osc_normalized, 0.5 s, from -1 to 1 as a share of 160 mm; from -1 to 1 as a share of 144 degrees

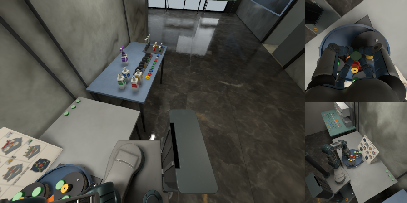R 355 250 144, 0 0 -100, 100 -1 0, 30, tips 0 -25 156, 24 0 157, 0 24 157, -25 0 157. Base. Head -90 52. Camera -60 88 745, 0 -62 -79, -100 0 0

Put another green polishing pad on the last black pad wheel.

[0.004, 0.003, -0.119, 0.000, 0.000, 0.000, 0.82, 0.000, 0.000, 0.000, 0.000, 0.000, 0.000, 0.000, 0.000, 0.000, 0.000, 0.000, 0.000, 0.000, 0.000, 0.000, 0.000, 0.000]
